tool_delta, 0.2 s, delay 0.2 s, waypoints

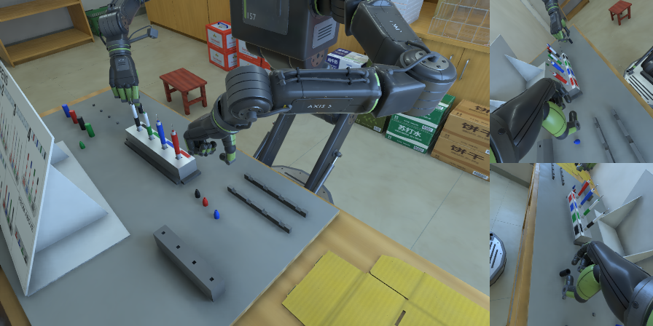R -336 496 844, 0 100 0, 27 0 -96, 13, tips 17 27 106, 18 67 108, 6 44 74, -10 40 66, -21 39 59. L -72 435 511, 0 100 1, 77 0 -64, 9, tips 17 -30 106, 18 -64 108, 6 -43 74, -10 -40 66, -22 -39 60. Base. Camera 1361, -2 66 75, 100 3 0

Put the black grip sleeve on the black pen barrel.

R500500521500500500493t500505500i500495500m500500499r500500500l500500500 L500500500500500500501t500500500i500500500m500500500r500500500l501499499 B501499500
